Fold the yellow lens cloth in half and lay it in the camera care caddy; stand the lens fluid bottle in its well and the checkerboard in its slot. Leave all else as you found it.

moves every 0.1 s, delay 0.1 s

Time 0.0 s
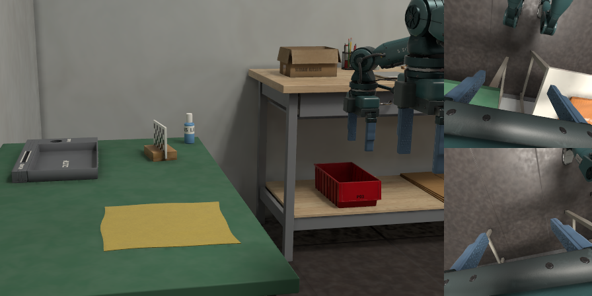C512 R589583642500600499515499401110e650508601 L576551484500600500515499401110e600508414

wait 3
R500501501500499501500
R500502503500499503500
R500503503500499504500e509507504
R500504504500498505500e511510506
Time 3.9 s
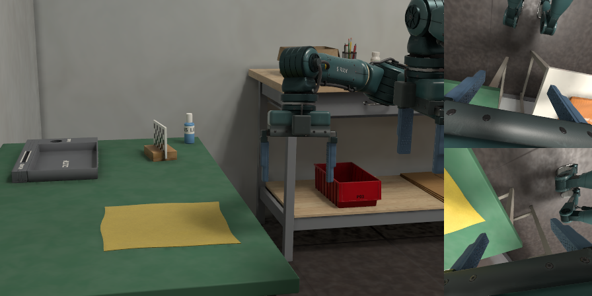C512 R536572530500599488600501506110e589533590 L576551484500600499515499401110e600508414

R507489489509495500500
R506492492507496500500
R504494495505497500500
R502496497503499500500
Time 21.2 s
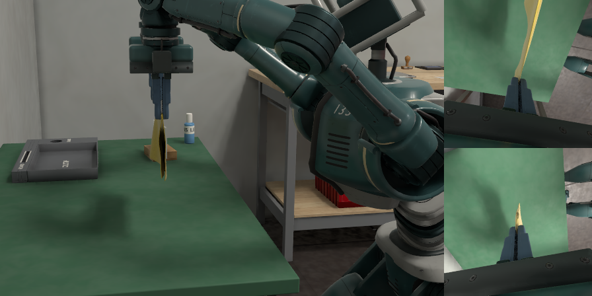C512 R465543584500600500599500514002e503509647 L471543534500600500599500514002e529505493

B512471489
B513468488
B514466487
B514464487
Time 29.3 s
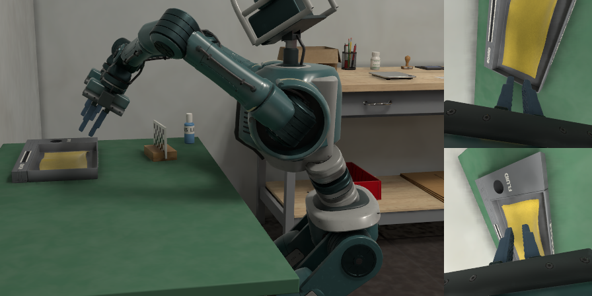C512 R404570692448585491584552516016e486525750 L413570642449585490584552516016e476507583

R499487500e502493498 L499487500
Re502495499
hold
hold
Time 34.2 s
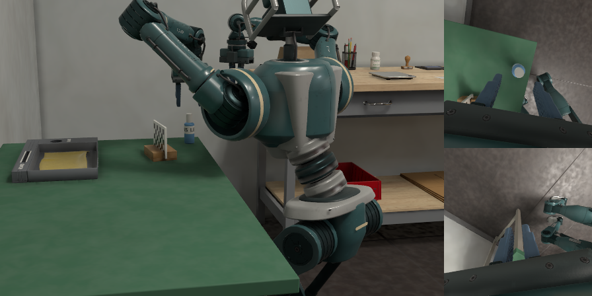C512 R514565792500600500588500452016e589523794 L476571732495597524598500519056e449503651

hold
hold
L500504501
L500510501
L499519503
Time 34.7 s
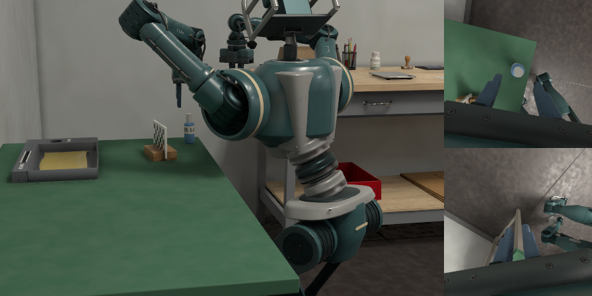C512 R514565792500600500588500452016e588523794 L476573732495597524598500519056e449504652

L499525505
L499529506
L499530507e498507513
L499527506e499506513
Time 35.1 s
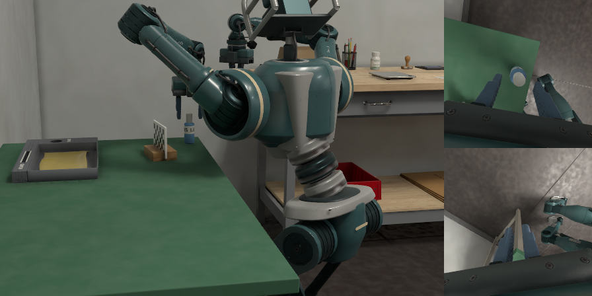C512 R514565792500600500588500452016e588523794 L475584734495597524598500519056e448507657

L499521505e499506510
L500514504e499505507
L500509503e499503504
Le499501502
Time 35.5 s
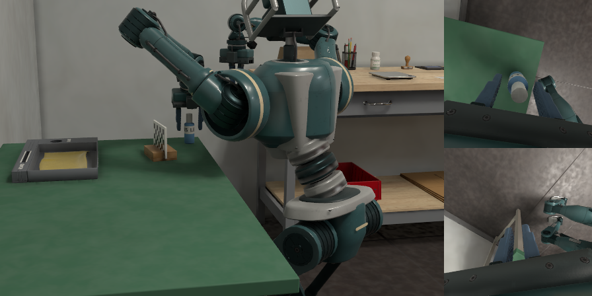C512 R514565792500600500588500452016e588523794 L475591736495597524598501519056e448509660

hold
hold
L500500500500500499500
hold
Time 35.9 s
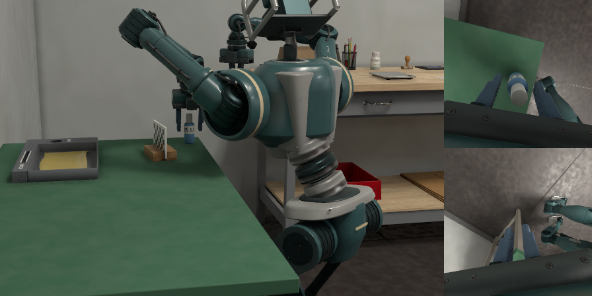C512 R514565792500600500588500452016e588523794 L475591736495597524598500519056e447509661

hold
L500500500500500500460
L500500500500500500460
L500500500500500500460
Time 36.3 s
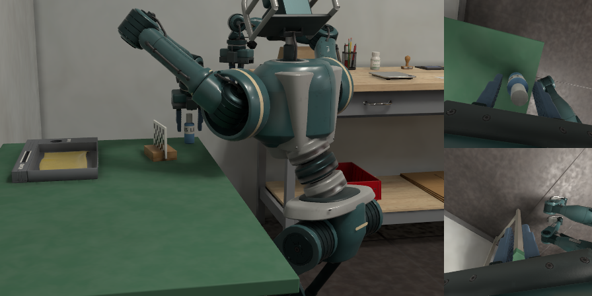C512 R514565792500600500588500452016e588523794 L475591736496597524598500519045e447510661

L500500500500500500460
L500500500500500500464
hold
hold
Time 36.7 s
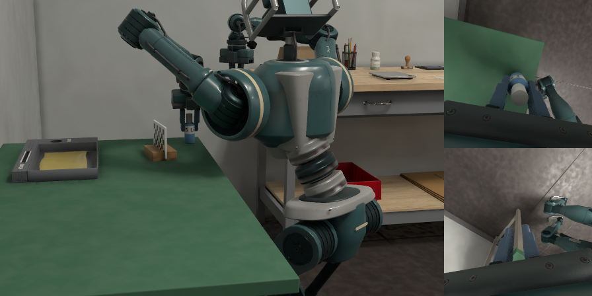C512 R514565792500600500588500452016e588523794 L475591736496597524598500519030e447510661

hold
L500494500
L499487499
L494479498
L486476496
L472480493500500501500
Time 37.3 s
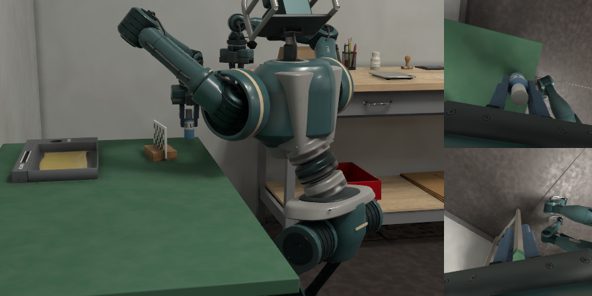C512 R514565792500600500588500452016e588523794 L473585736496597524598500519030e446508656

L460487489e490505473
L451493486e487509470
L447496485e486513471
L445498484e487515473
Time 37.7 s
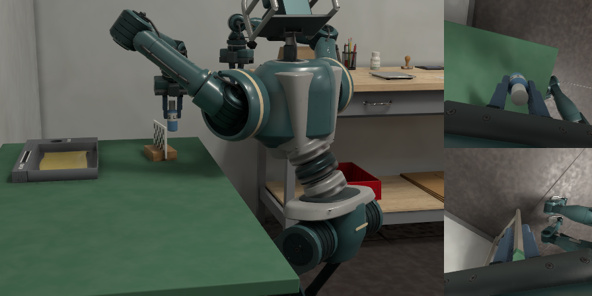C512 R514565792500600500588500452016e588523794 L459580732495597524598500518030e443511648

L445499484e489515475
L446498484e491514479
L446498485e492514482
L445498484e494513486
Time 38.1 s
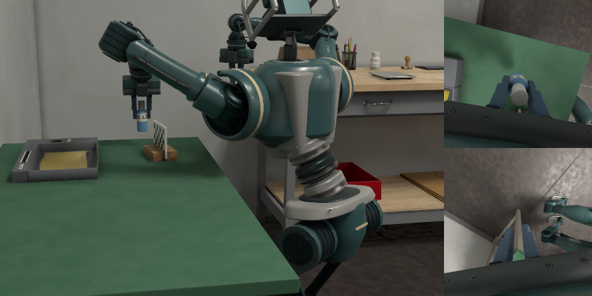C512 R514565792500600500588500452016e588523794 L434579724496597524598500518030e437518635

L445498484e495512489
L445498484e495511493
L446498485
L445498485
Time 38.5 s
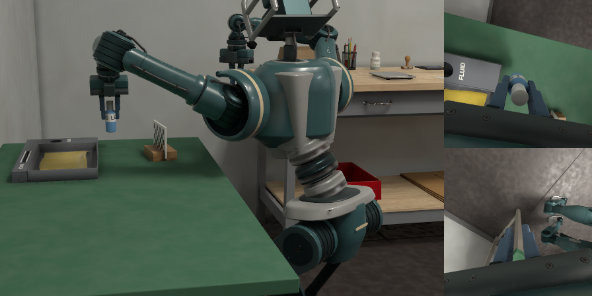C512 R514565792500600500588500452016e588523794 L411578717496597524598499518030e435524632

L445498485
L447498484
L449500485
L458503488
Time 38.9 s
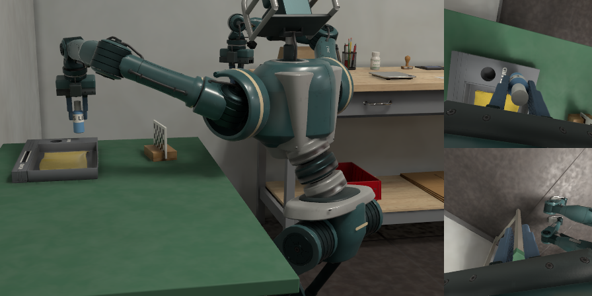C512 R514565792500600500588500452016e588523794 L388578711496597524598499518030e432529636

L470507492
L484509496
L494508499
L498504500
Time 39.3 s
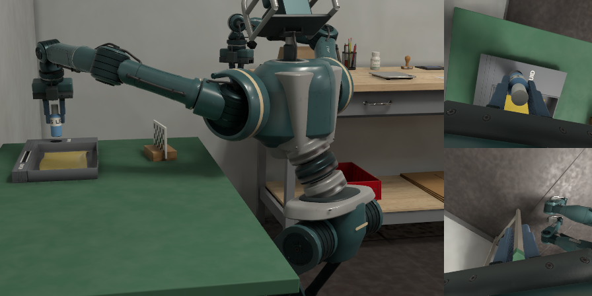C512 R514565792500600500588500452016e588523794 L377581708496597524598499518030e431532640

L500501500
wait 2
L500500500
L500501501
L501502501
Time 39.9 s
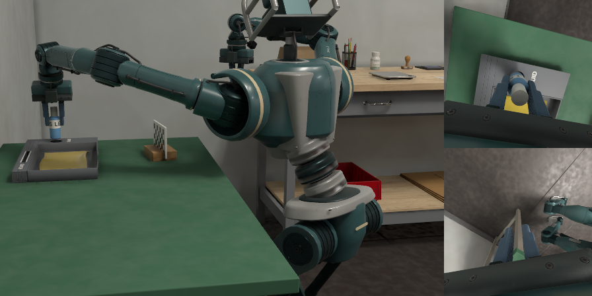C512 R514565792500600500588500452016e588523794 L377581708496597524598500518030e431532640

L501503501
L501503501
L500504501
L500507500
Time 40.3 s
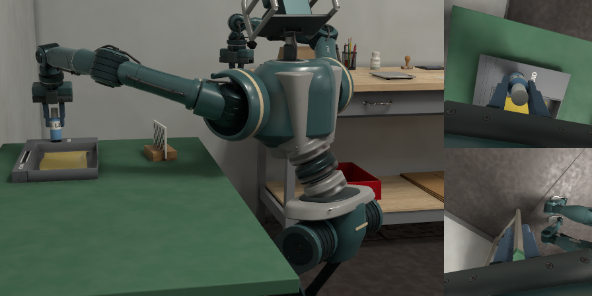C512 R514565792500600500588500452016e588523794 L378583708496597524598500518030e431533640

L500511500
L500514500
L500514500
L500511499
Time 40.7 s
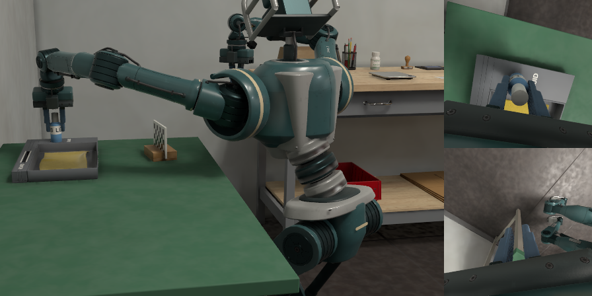C512 R514565792500600500588500452016e588523794 L378587708496597524598500518030e431535640

L500508499
L500504500
hold
hold
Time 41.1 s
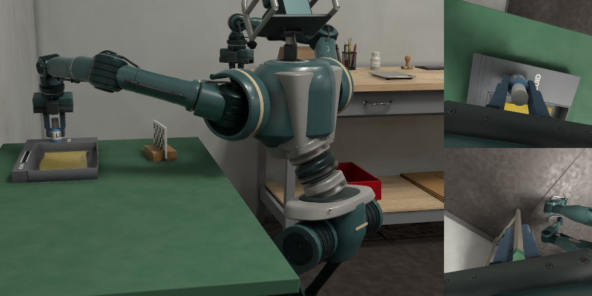C512 R514565792500600500588500452016e588523794 L377590708496597524598500518030e430535639

L500502501500500500515
hold
hold
hold
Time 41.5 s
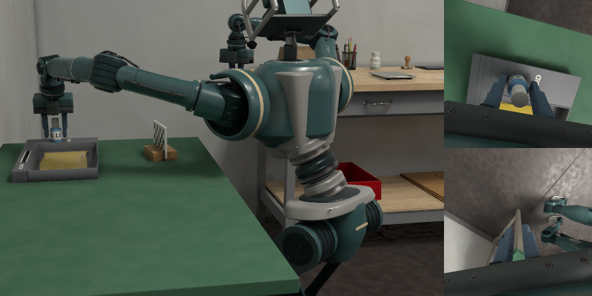C512 R514565792500600500588500452016e588523794 L377590708496597524598500518045e430536639

hold
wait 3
L501493498
L501485496e503490497
L501472493
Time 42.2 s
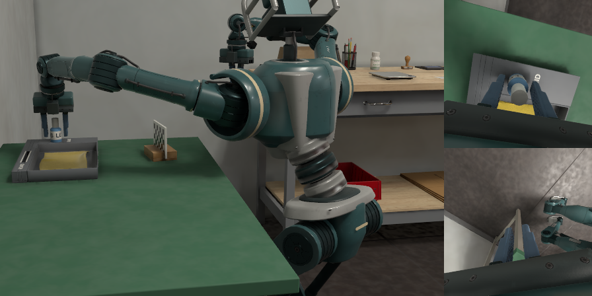C512 R514565792500600500588500452016e588523794 L378587707496597524598500518045e431534638

L503465491
L510464490499499500500
L520470491498499499500
L533481492497498499500
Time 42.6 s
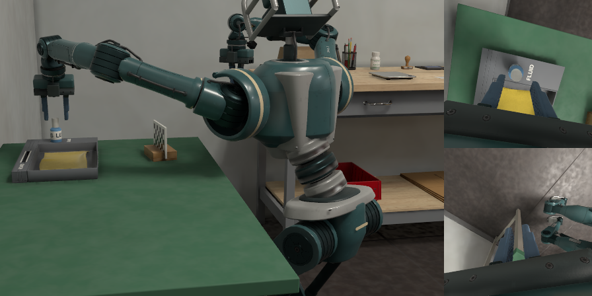C512 R514565792500600500588500452016e588523794 L382574704496597523598500519045e433527634

L545491493496497499500
L552497493495496499500
L555498494495496498500e509488480
L556499494495496497500e509488484
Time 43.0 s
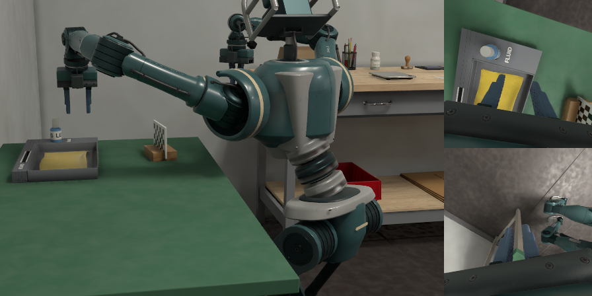C512 R514565792500600500588500452016e588523794 L402571701495598517597500524045e436523624

L557499494495496497500
L557500494495496498500
L557500494494496498500
L556499495494497498500
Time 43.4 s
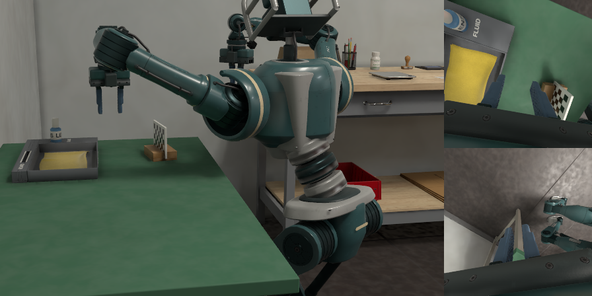C512 R514565792500600500588500452016e588523794 L426571698497600509595500530045e439519619

L556499495495497498500e508486501
L554500495495496498500e508485503
L550500495495496497500e507486505
L538500496e506489506
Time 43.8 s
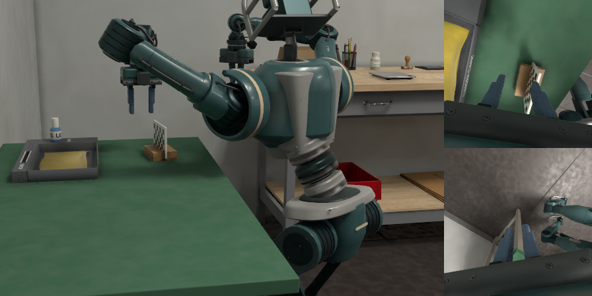C512 R514565792500600500588500452016e588523794 L448571696499600502594501535045e443513620

L525499498498499498500e504493504
L513500499499499499500
hold
hold
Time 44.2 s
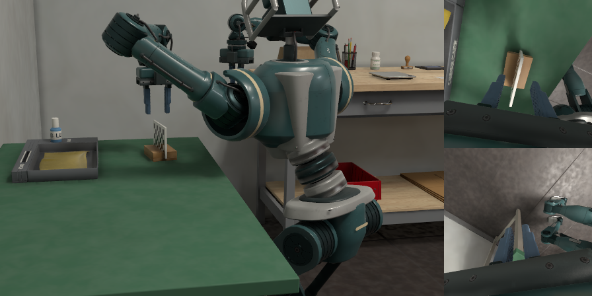C512 R514565792500600500588500452016e588523794 L455570695500600500593500536045e444511621

hold
L500504500
L500509500
L500516499
L500522499500499500500
